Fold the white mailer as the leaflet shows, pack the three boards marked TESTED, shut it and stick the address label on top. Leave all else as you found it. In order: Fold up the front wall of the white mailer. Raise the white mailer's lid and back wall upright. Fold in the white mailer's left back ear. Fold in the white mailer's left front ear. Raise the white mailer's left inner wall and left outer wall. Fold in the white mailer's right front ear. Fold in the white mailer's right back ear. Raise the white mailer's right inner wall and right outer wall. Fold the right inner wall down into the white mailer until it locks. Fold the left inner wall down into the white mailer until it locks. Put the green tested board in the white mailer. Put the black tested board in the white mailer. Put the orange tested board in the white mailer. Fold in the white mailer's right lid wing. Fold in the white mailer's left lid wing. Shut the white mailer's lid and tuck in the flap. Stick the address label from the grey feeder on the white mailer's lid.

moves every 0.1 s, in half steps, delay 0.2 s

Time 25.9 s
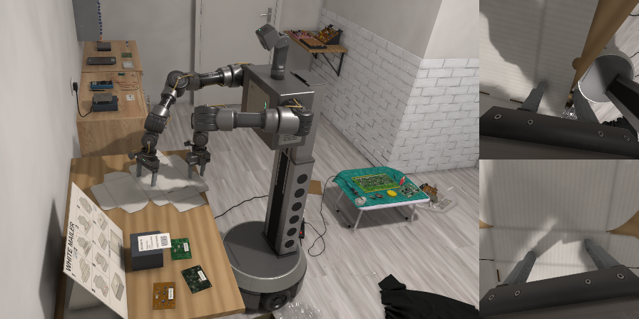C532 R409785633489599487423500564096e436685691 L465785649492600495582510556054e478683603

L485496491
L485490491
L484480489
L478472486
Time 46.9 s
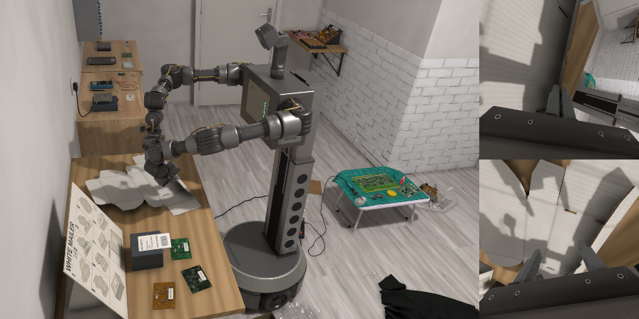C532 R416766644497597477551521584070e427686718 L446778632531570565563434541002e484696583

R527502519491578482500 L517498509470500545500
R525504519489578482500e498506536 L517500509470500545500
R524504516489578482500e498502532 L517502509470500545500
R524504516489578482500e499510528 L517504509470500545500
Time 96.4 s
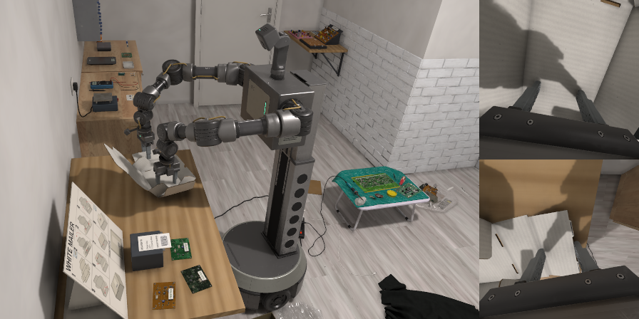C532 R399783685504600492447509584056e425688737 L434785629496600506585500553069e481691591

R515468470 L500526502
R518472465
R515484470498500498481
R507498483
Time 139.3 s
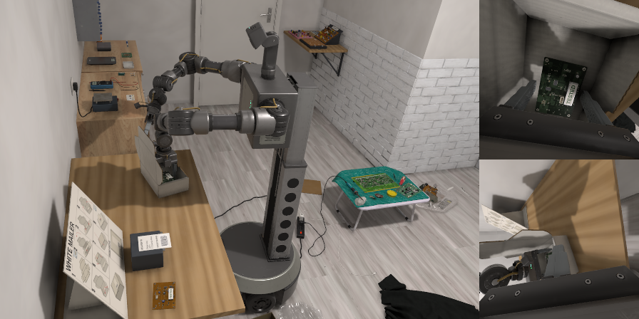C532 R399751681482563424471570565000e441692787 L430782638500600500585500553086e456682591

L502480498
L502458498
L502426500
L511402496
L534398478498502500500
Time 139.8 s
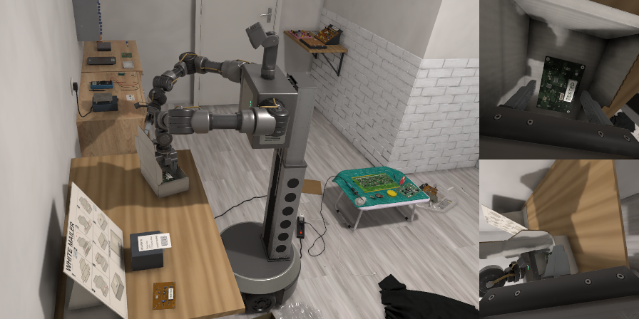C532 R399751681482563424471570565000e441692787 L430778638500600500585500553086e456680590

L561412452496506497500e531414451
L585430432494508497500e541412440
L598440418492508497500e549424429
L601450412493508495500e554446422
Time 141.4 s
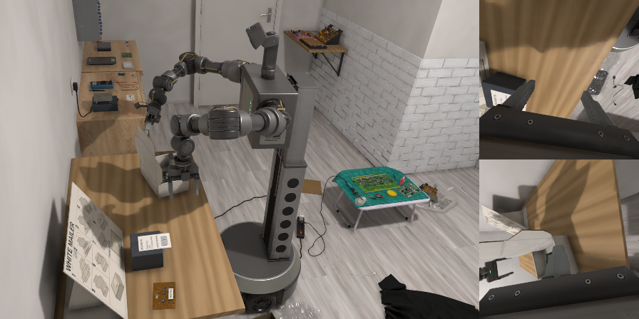C532 R399751681482563424471570565000e441692787 L462751561505598483594501534090e499654538

L493522355490510498500e530524477
L493520357490510498500
L493518359490508498500e515532484
L495520357490508498500e511544484
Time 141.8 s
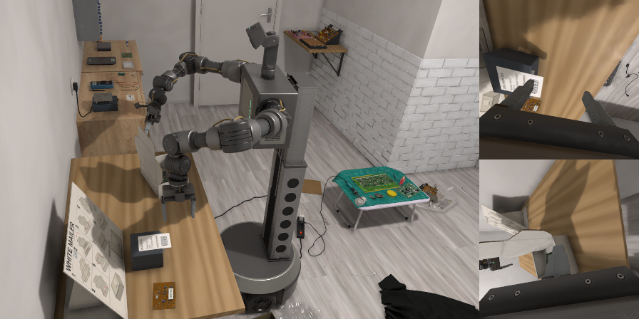C532 R399751681482563424471570565000e441692787 L461755532505597478596501528094e508660531

L495520355490510498505e502546488
L493520357490510498500e493546495
L493520359490510498500e477548502
L494518363490508498500e462554509
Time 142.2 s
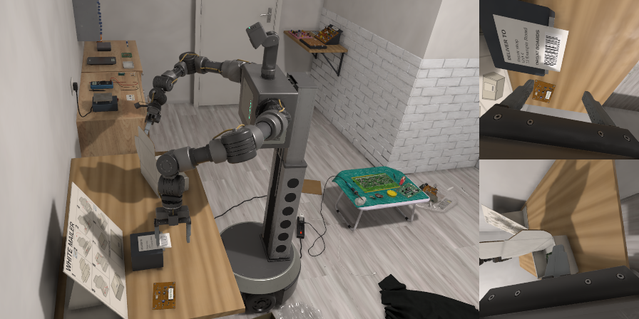C532 R399751681482563424471570565000e441692787 L460759504506596473598500522098e511667528

L494516375490508498500e450552520
L495512416e458538519
L495504460e478520510
hold
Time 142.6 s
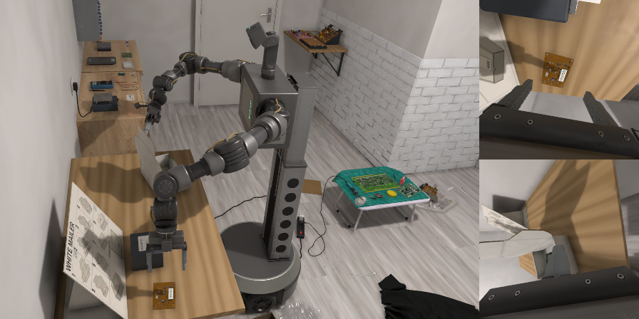C532 R399751681482563424471570565000e441692787 L459763477506595468599499516099e504677529

hold
hold
L494536499
L490570498
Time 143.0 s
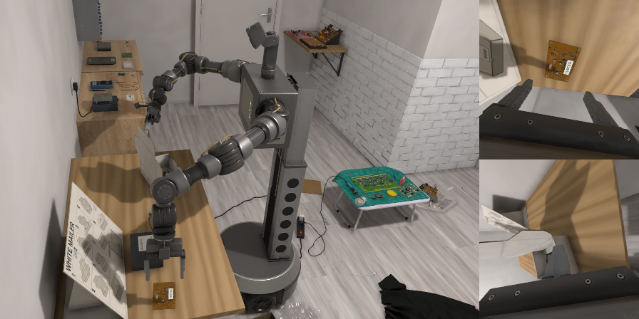C532 R399751681482563424471570565000e441692787 L459763472505594466599500515099e501680531

L492586499
L494576499
L498562500
L502546500
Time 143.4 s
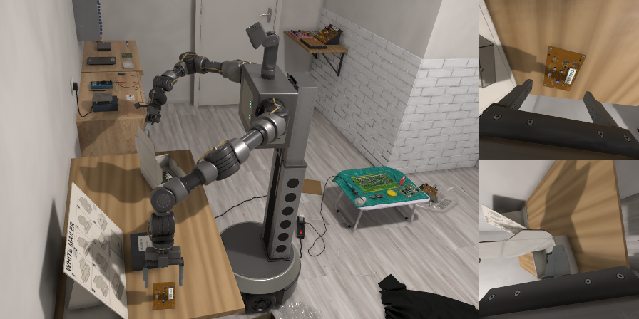C532 R399751681482563424471570565000e441692787 L457774472505594466599500515099e497688533

L500524502
L500508500
hold
L502500500500502500471
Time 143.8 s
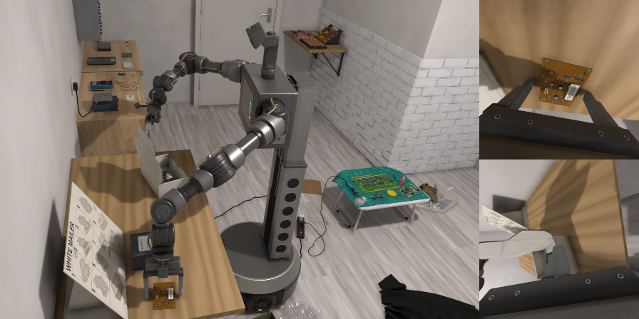C532 R399751681482563424471570565000e441692787 L457784472505594466599500515099e494696536

hold
L500498500500500500500
hold
L500500500
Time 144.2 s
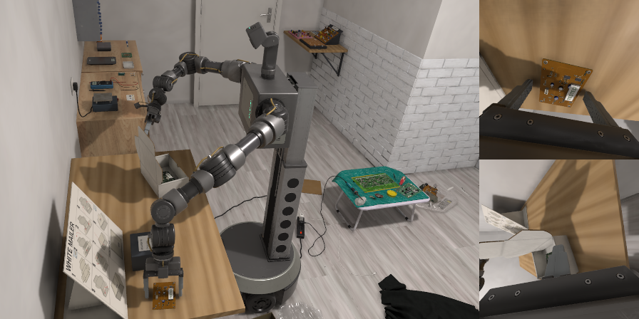C532 R399751681482563424471570565000e441692787 L457785472505594466599500514093e495696536

hold
L500496500
L500476500500500500495
L500454500
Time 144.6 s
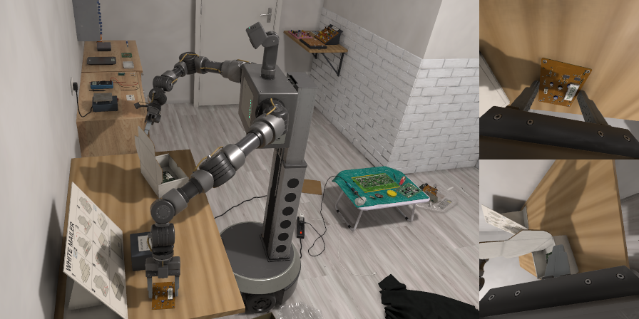C532 R399751681482563424471570565000e441692787 L457784472505594466599500515074e494696536

L500440500
L502442502
L502464500
hold
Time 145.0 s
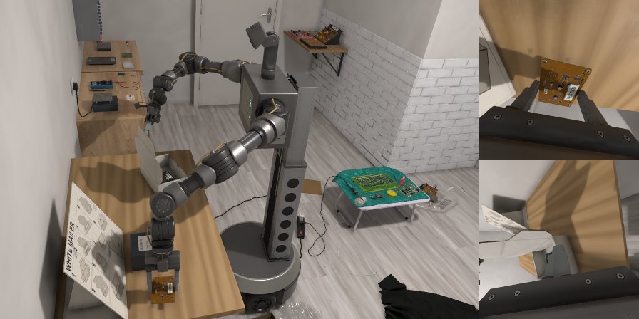C532 R399751681482563424471570565000e441692787 L457775471505594466599500515074e496690534

L498500500
hold
hold
L504464533500498500500
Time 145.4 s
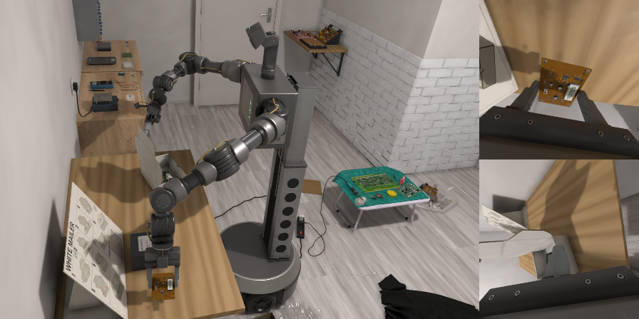C532 R399751681482563424471570565000e441692787 L457773471505594466599500515074e497687533

L506434568500494500500
L510428603500492500500
L515444624500490500500
L512454636500488498500e530462491
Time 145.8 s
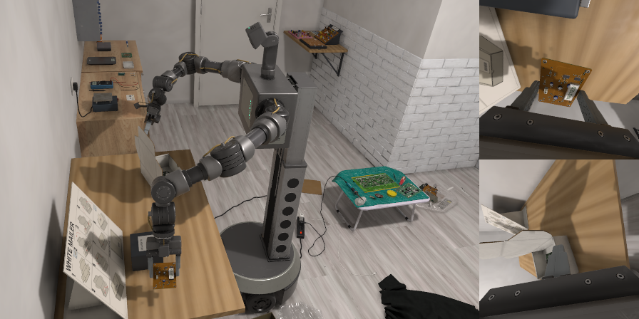C532 R399751681482563424471570565000e441692787 L457765480506594466598500517074e503680530

L510458638502488498500e505446505
L512458638502488498500e489434516
L514456641502488498500e477424526
L516458639500488498500e465424536
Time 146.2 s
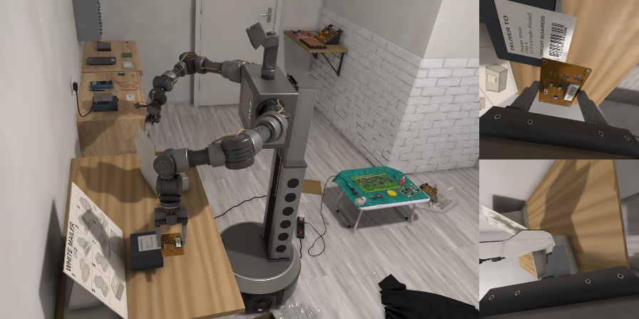C532 R399751681482563424471570565000e441692787 L460755507508594466597501524074e510671527

L516458639500488498500e457420547
L516460639502488498500e451424556
L512462638502488498500e448428564
L505470641502486498500e436446572
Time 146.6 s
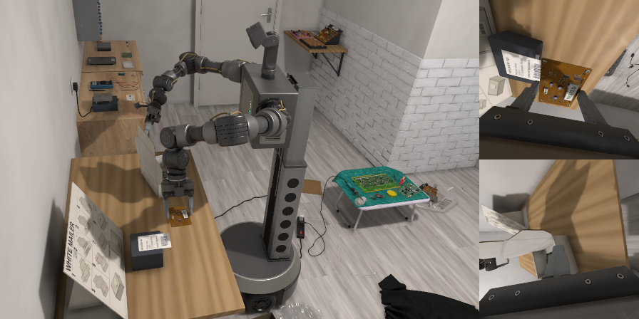C532 R399751681482563424471570565000e441692787 L462747535510594467595501532074e504656534

L499486642500486498500e428468575
L487510640502488498500e417492581
L477528640502488498500
L472540637502488498500
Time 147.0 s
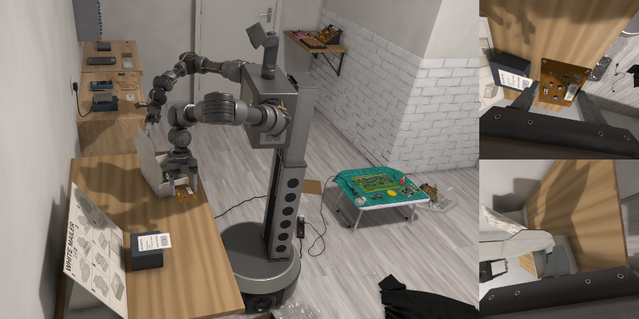C532 R399751681482563424471570565000e441692787 L463742563513594468592501540074e492645548

L468546636502488500500
L466548632500488500500
L464546634500490500500e426536617
L457540628502492500500e443516628
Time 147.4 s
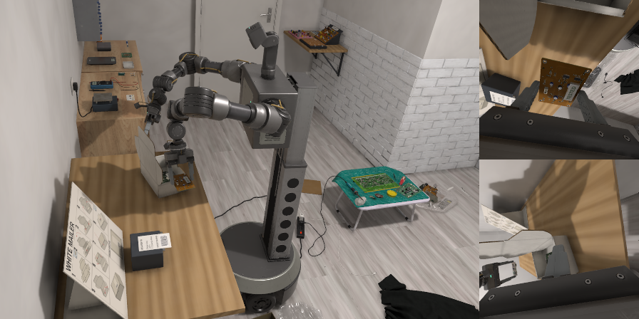C532 R399751681482563424471570565000e441692787 L457750590516594470588500548074e474649566

L445532626502492500500e452516632
L432522620e461526627
L423516614e472530625
L420520606
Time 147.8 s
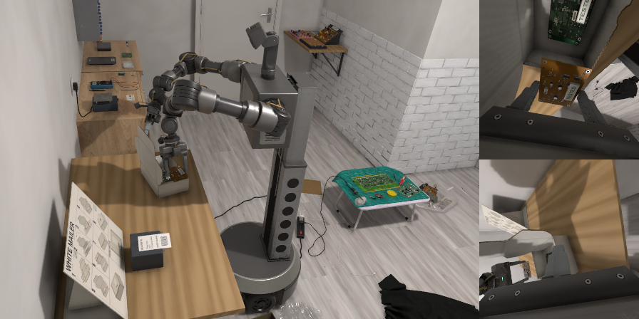C532 R399751681482563424471570565000e441692787 L447758616519594471585500553074e460654592

L427528591
L451548556
L478566520
L494570497
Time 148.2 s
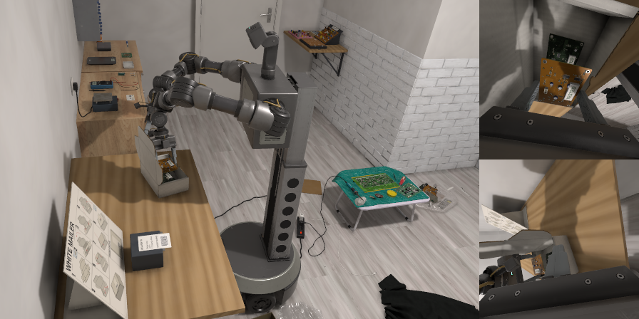C532 R399751681482563424471570565000e441692787 L432763637519594471585499553074e456662617

L499560494
L499540496
L500524500
L500514502
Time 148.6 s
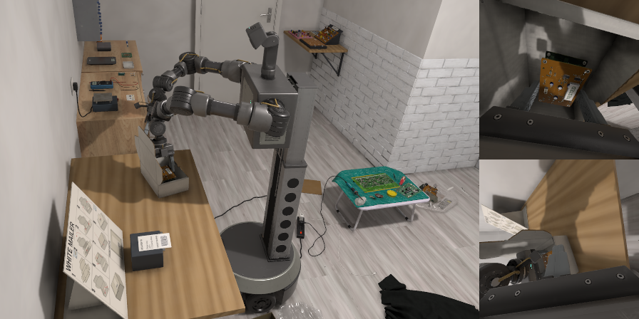C532 R399751681482563424471570565000e441692787 L430777637519594471585500553074e454675623

L500508500
hold
hold
hold
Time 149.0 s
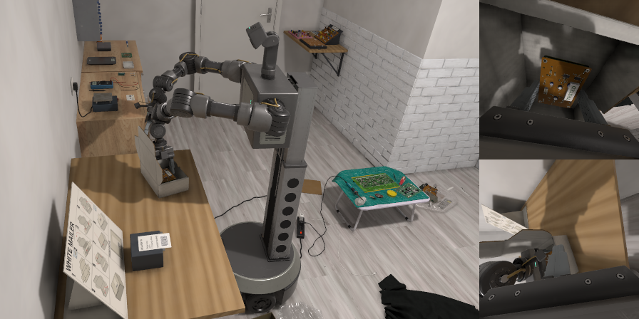C532 R399751681482563424471570565000e441692787 L430778638519594471585500553074e454677623

R501500508 L500502498500500500512
R501500516500502500500
R500500520500504500500
R499500518500504500500 L500500498
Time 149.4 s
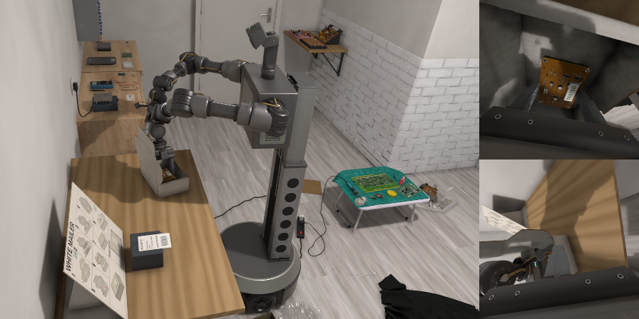C532 R399751682482563424471570565000e441692787 L430778638519594471585499553074e454677623

R499500518500504500500 L502486498
R501498518500504500500 L502468500
R502498521500504500500 L502434500
R500498520500504500500 L504408499500504502491
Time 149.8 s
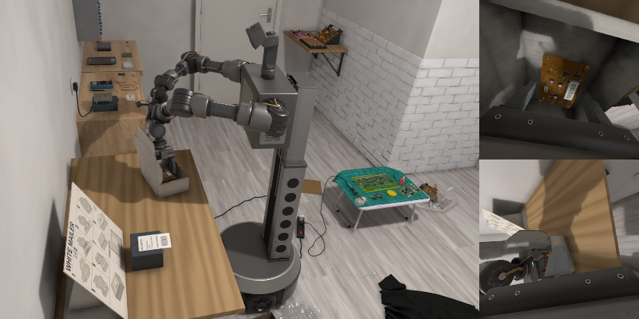C532 R399751686480563425473571566000e443692791 L430777638519594471585500553086e454676623

R500500520500504500500 L504416487500516510500
R501500518500504500500 L506444477503532519482
R500500520500504500500 L506470468502540523500
R499498518500504500500 L504484468502542525492
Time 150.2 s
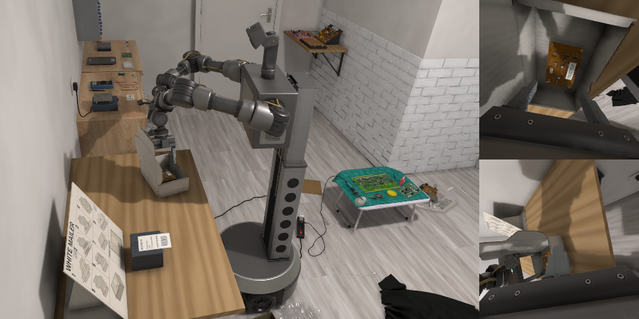C532 R399751690478563425475571566000e445692794 L431762636512595470588504547075e455664619

R501500518 L503492470502542525500
R500500520500504500500 L505492472504542525491
R500500520500504500500 L505492472502540523500e514472454
R501500518500504500500 L505492470502540523492e515478452
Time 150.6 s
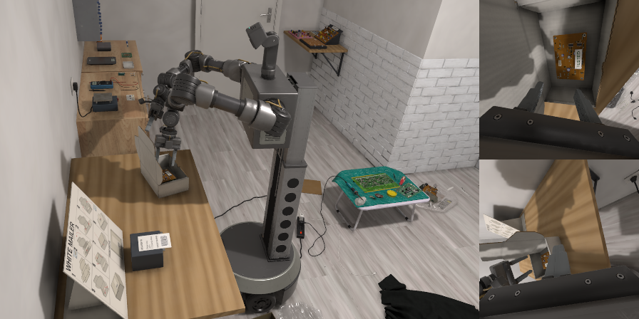C532 R399751694476563426477571567000e447692797 L432758630486595472596520519053e458654607

R501500518500504500500 L505492472502540525500e515482452
R500500520 L507492473504542525491e514500433
R498500520500504500500 L507492473502542525500e514514423
R498500520 L507492473502540523491e515538405
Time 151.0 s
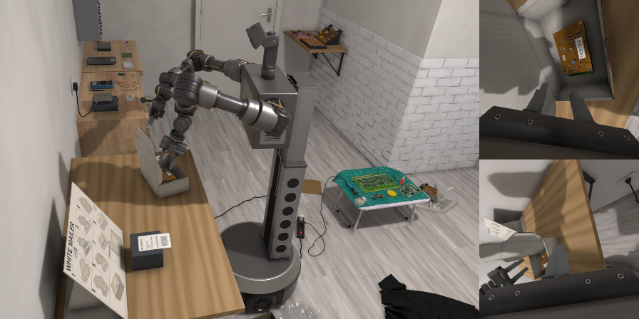C532 R399751698474563427479571568000e450692800 L433756625463591481593536492036e461650597

R501500518500504500500 L505490474502540525500
R501498518500504500500 L505490474504540525492
R501500518500504500500 L508492475502542525500
R500500520500504500500 L510492477502542523492
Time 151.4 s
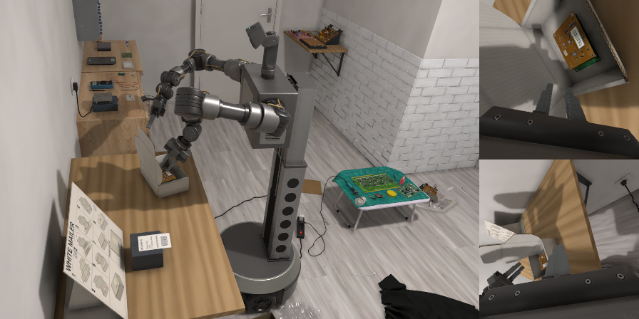C532 R399751702472563427481571568000e452691803 L434755619445583496579551467018e464655579

R501500518 L510490477502540523500
R501500518502504500500 L510490477504540523491
R499500518 L510490477504540525500
R501500518500504500500 L510488475504540525500
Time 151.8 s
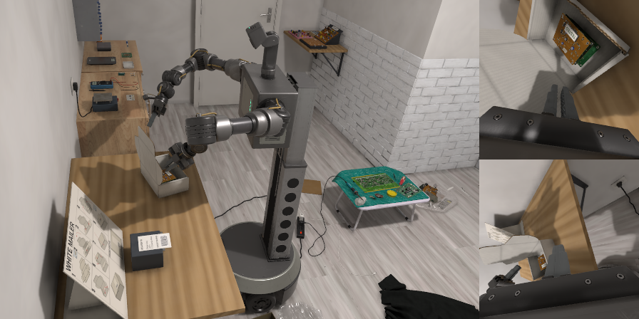C532 R399751706470563428482571568000e454691806 L436753615433573514558563448001e478668551

R500500512 L507488483501528518500
R501500508 L501492494
hold
hold
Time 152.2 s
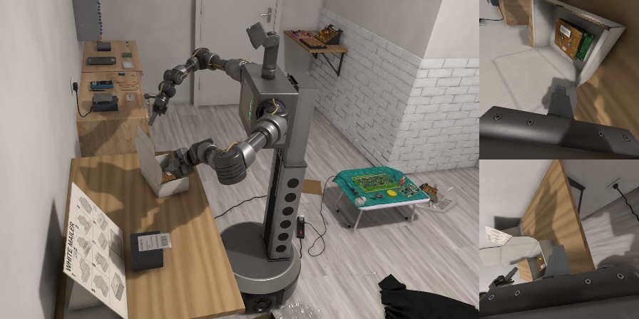C532 R399751709469563429484570569000e457691808 L438751610429563530536570438000e505687529

hold
B500500504
B498500518
R500500498 B496500537
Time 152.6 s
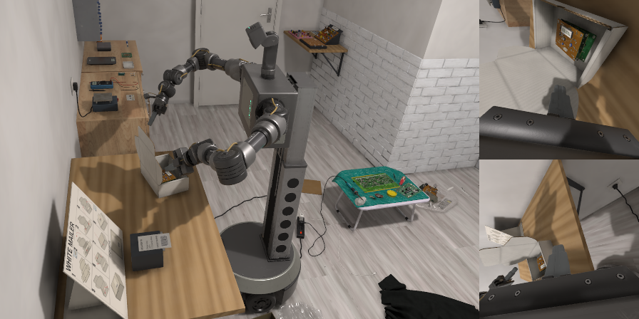C532 R399751709469563429484571569000e457691808 L437751611429563531535570438000e505688529

R501500496 L502500498 B494500552
R501498492 B494500557
L503500494 B494500551
B496500535
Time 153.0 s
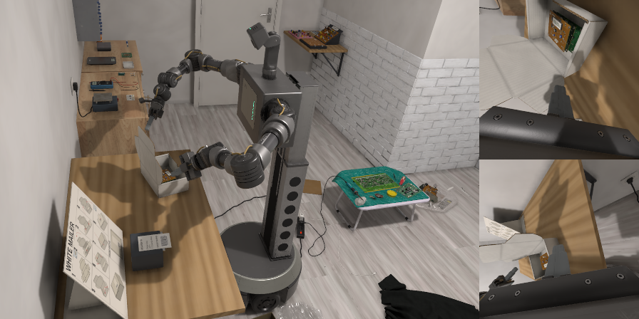C532 R398751693477563426477571567000e447691799 L447751599426563523542570442000e520688525

R499502506 L497498504
R498502510 L495498507
L495500505
hold
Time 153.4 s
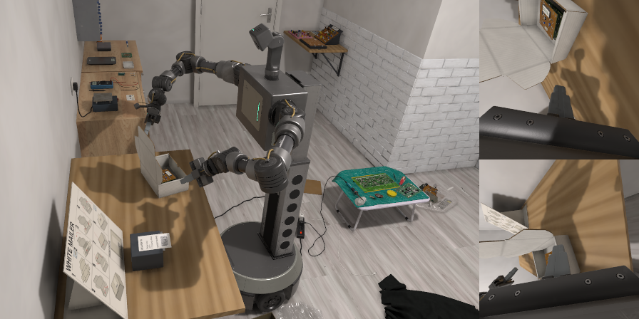C532 R399751679483563424471570565000e436691787 L456751590424563517547570446000e539688523

hold
hold
hold
hold
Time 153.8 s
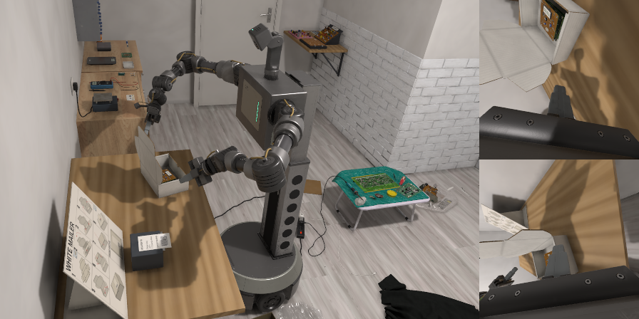C532 R399751681483563424471570565000e437691789 L455751591424563517546570446000e537688523

R491500494 L496506511511486486512
R484500485 L492512521523472474523
R479500482 L489512527528464466500
R476502484 L490514525527462464533
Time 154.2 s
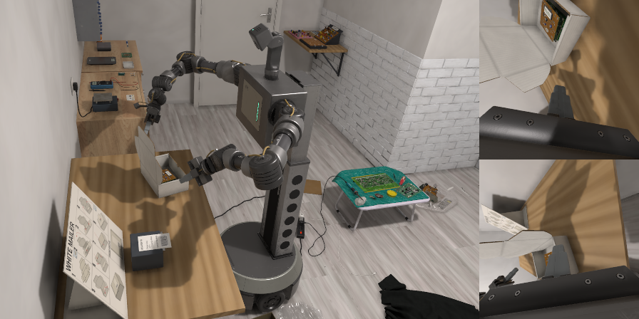C532 R398751680483563424471570565000e437691788 L455751592427567516553570452000e535686524

R478500484 L492514525527460464500
R481498482 L493514525527460464516
R481498482 L493512525527462464500e441460544
R479498482 L493512527529462464512e450468542
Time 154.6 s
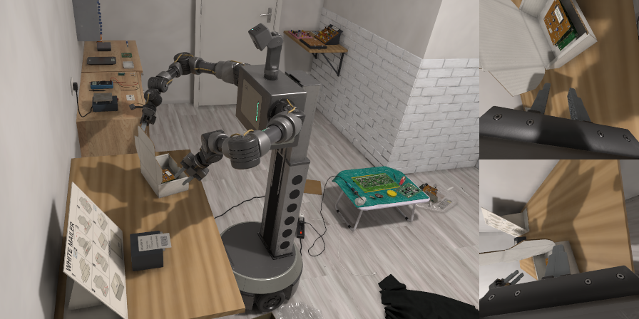C532 R394751677483563424471571565000e434692784 L453755598441580513578560483042e516674533

R479500482 L493512529529462464500
R479500482 L492512531528462466512
R479498482 L493510529528464466500
R481498482 L495512530528464466511
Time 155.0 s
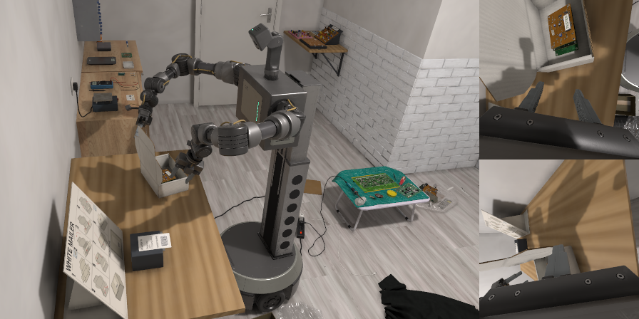C532 R389751673483563424471571565000e432692779 L452757603459590516591539516065e505668541

R481498482 L492514533529462464500
R483500481 L489518537526464466500
R483500481 L486530534518474477500
R487500479 L487538526510488490500
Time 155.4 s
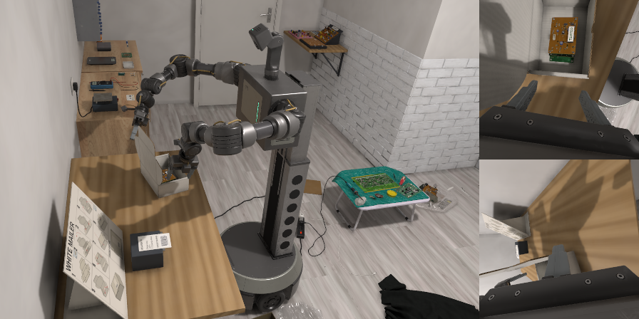C532 R385751669483563424471570565000e430692775 L450760610476594526589510545082e500670545

R492500478 L494536513505496497500
R496500477 L499526504502498498503
R502500478 L500518500500500500500
R503500480 L500516500e495504505
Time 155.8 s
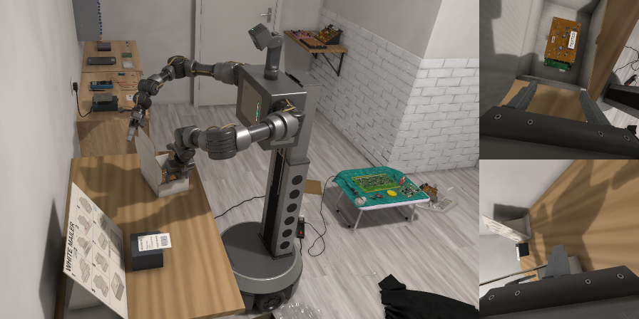C532 R383751665483563424471571565000e428693770 L448767614481593531585500553082e496677548

R505500481 L500514500
R505500481 L502518500
R505500481 L502524498
R505502481 L502528498
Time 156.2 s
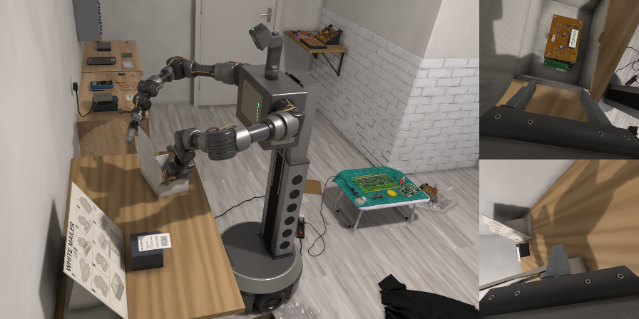C532 R384751661483563424471571565000e426693767 L448769614481593531585500553084e495678549

L502530498
R497504493
hold
hold
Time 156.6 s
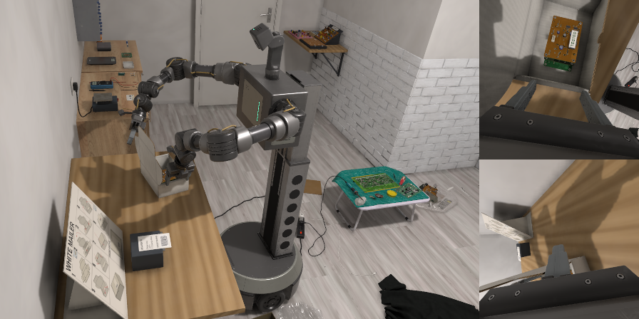C532 R385751658483563424471570565000e426693765 L448769614480593532585500553084e496679548

R496502499
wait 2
R492504499
hold
R492504497
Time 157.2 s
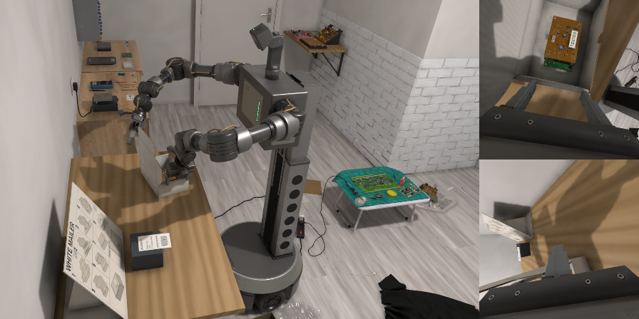C532 R385751658483563424471570565000e426693764 L448769614480592532585500553084e496679548

hold
hold
R518502501
R538502503e508494524
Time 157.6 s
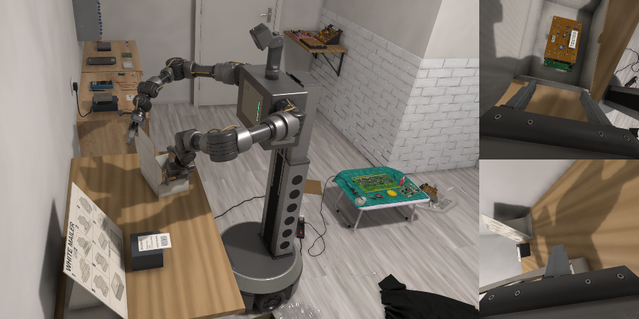C532 R384751658483563424471570565000e426694764 L448769614480592532585500553084e496679548

R547502512
R546502516
R546502516
R547502510
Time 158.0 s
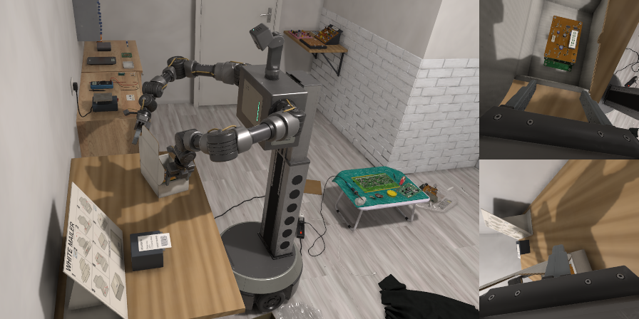C532 R392751660482563424471570565000e427693768 L448769614480593532585500553084e496679548

R549502501
R548502490
R546502480
R540502470
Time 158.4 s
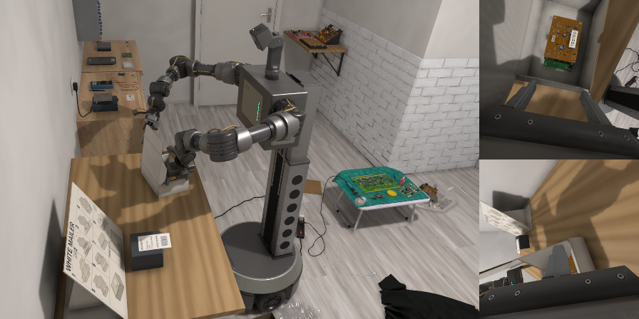C532 R402751662482563424471570565000e429694773 L448769614480593532585500553084e496679548

R536502460
R528502454
R517502448e482496450
R505502446
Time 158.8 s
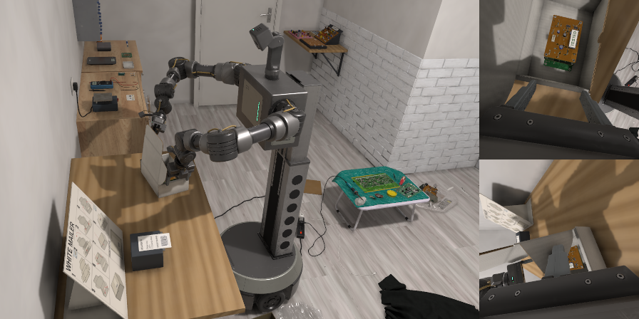C532 R411751656482563424471570565000e428695771 L448769614480593532585500553084e496679548

R495504448
R488504453
R483504460
R482502466
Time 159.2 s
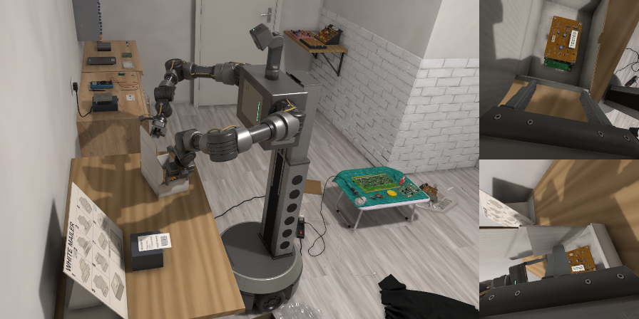C532 R412751646482563424471570565000e425695761 L448769615480592532585500553084e496679548

R484502477
hold
hold
R498502500
